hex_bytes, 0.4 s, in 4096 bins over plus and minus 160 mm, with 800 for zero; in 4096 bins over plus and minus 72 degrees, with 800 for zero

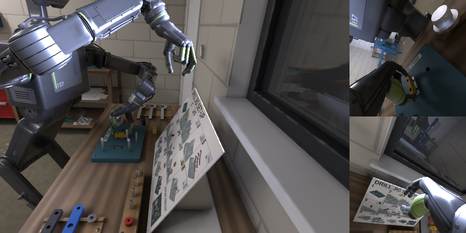R 17 125 601, 0 100 0, 97 0 -22, 29, tips 15 25 124, 24 69 125, 6 69 125, -10 40 66, -21 39 60. L -210 432 724, 2 94 -34, 100 0 6, 34, tips 15 -11 124, 15 -77 125, 6 -45 63, -10 -43 56, -22 -42 51. Base. Camera 478, 2 43 90, 100 -6 0

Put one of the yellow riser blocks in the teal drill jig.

800800800800800800B1C80080080080080080080080080080080080080080080081A80184E80C7F280ECCA800800800800800800800800800800800800800800800800800800
